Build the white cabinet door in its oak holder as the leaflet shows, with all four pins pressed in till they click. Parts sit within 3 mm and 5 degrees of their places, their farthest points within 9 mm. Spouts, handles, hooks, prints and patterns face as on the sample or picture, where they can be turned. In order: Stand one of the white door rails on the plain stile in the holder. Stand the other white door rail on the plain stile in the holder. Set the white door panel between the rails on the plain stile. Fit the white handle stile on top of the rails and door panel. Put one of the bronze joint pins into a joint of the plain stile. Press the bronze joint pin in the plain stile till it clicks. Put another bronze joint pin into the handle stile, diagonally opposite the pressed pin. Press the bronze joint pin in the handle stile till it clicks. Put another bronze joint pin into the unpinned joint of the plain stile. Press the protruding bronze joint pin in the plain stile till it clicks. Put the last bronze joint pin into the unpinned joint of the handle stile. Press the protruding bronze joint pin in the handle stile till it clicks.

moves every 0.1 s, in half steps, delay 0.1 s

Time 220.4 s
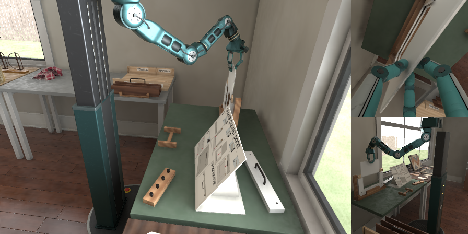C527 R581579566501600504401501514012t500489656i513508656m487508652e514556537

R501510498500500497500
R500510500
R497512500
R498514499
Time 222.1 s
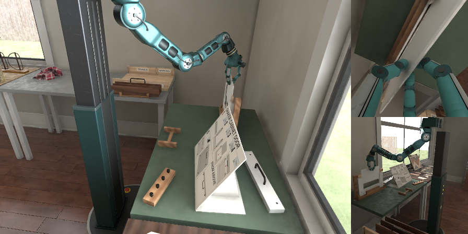C527 R581601566502600503401502513012t500489656i513508656m487508652e509565534

R498550499
R498538499
R500528500
R500524500
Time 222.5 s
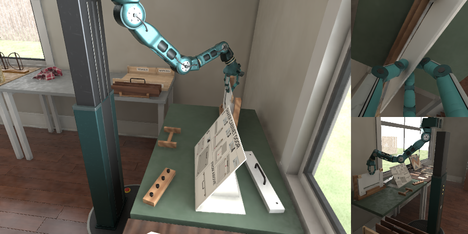C527 R581612566502600503401502513012t500489656i513508656m487508652e507568532

R498522499
R498518499
R500514500
hold
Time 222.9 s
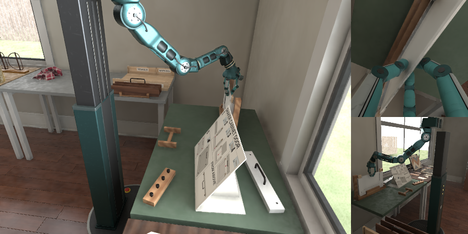C527 R580617566502600503401502514012t500489656i513508656m487508652e506568532

R500504500
hold
hold
Rt500491499i507504499m493504499
hold
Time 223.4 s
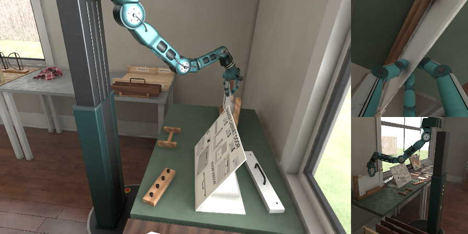C527 R581617566503600503401502514011t500489656i513508656m487508652e506568532

Rt500492498m493504499
Rt500489499i508505500m491505500
Rt500493499i505503499m495503501
R498500499t500497500
